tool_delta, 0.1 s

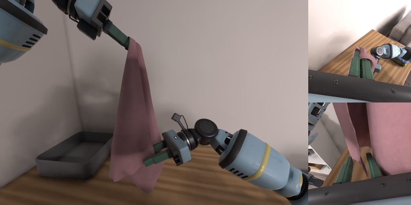R -22 236 282, -93 30 -20, -21 0 98, 31. L -67 -95 317, 72 51 47, 46 16 -87, 3. Base. Head 8 12. Camera 1208, 0 21 98, 100 0 0

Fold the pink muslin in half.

R500500500 L500500500500500500497 B500500500
